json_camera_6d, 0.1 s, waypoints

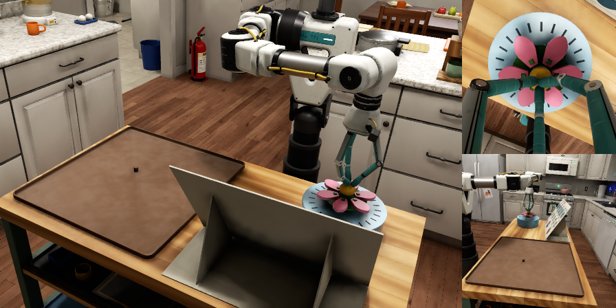R 292 68 1074, -4 87 50, -88 -27 40, 2, tips 0 -9 198, 5 3 196, -7 5 197. Base. Camera 728, 5 -86 -50
{"arm": {"position": [0.292, 0.068, 1.074], "rotation": [-0.477, 0.418, -0.773, -0.878, -0.270, 0.396], "gripper": 0.002, "thumb": [0.000, -0.009, 0.198], "index": [0.005, 0.003, 0.196], "middle": [-0.007, 0.005, 0.197]}, "base": [0.000, 0.000, 0.000]}

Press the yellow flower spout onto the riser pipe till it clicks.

{"arm": {"position": [0.291, 0.069, 1.073], "rotation": [-0.478, 0.419, -0.771, -0.877, -0.275, 0.394], "gripper": 0.017, "thumb": [0.000, 0.012, 0.190], "index": [-0.017, -0.010, 0.186], "middle": [0.018, -0.010, 0.186]}, "base": [0.000, 0.000, 0.000]}
